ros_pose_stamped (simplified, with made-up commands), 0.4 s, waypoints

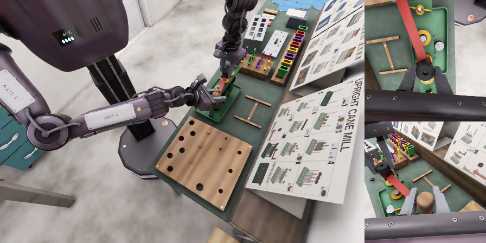R 357 339 205, 12 87 -47, 99 -14 0, 28. L 264 447 206, -1 0 -100, -98 -21 1, 33. Base. Camera 680 18 766, -47 20 -86, 53 84 -9
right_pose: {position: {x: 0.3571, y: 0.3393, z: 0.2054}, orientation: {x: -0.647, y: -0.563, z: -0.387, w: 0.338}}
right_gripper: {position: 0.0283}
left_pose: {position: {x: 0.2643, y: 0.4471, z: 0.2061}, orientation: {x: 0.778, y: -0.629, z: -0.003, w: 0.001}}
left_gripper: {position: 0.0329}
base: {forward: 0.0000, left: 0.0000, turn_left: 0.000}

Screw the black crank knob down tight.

right_pose: {position: {x: 0.3572, y: 0.3391, z: 0.2055}, orientation: {x: -0.647, y: -0.563, z: -0.387, w: 0.338}}
left_pose: {position: {x: 0.2654, y: 0.4473, z: 0.2070}, orientation: {x: 0.434, y: -0.901, z: 0.001, w: -0.004}}
left_gripper: {position: 0.0000}
base: {forward: 0.0001, left: 0.0001, turn_left: 0.000}
